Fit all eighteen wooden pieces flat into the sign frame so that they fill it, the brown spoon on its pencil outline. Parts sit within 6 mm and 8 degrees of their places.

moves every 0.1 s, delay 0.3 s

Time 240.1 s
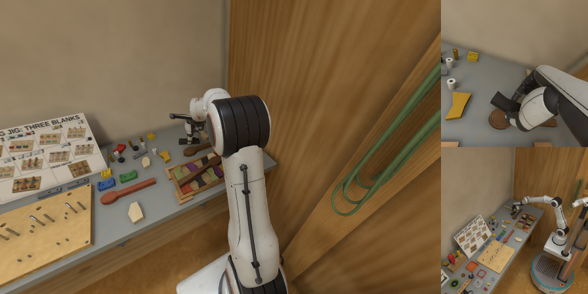C541 R459647436481598495477500597014t522543676i522593677m509564589r486560580l469559572e509544316

R522499488500476501500
R525499487499473501500
R529498484499469501500
R532499482498466501500
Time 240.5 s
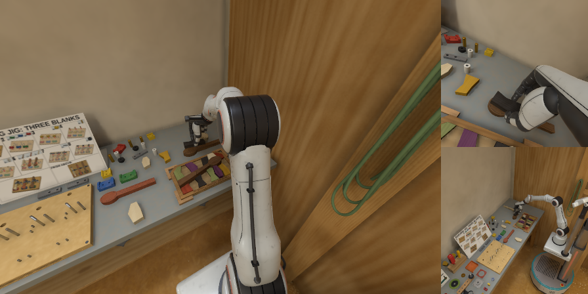C541 R468646431484598490449500586014t522543676i522593677m509564589r486560580l469559572e513544317

R533499481498464501500
R533500481498464501500
R533499481497464501500
R534499480497463500500
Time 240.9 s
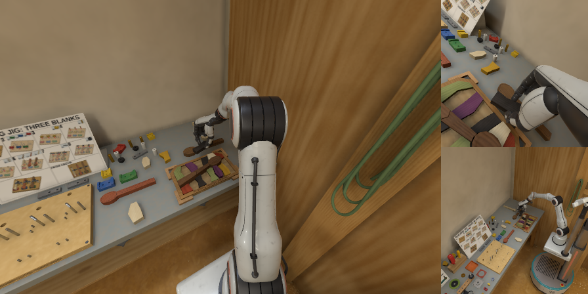C541 R481646423491598484414500551014t522543676i522593677m509564589r486560580l469559572e519548324

R534500480497463500500
R534500479497463499500
R534501479497463499500
R531503480497465499500
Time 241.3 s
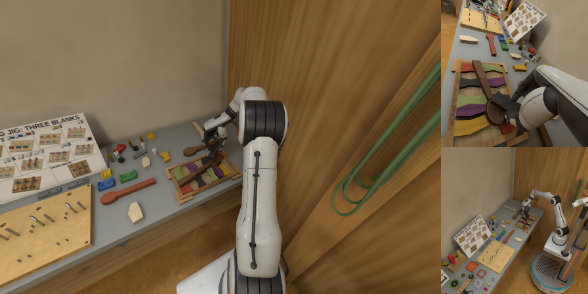C541 R496646415500598482400500499014t522543676i522593677m509564589r486560580l469559572e523554333

R524509484496472498500
R517514489496480498500
R508517494497490498500
R503516497
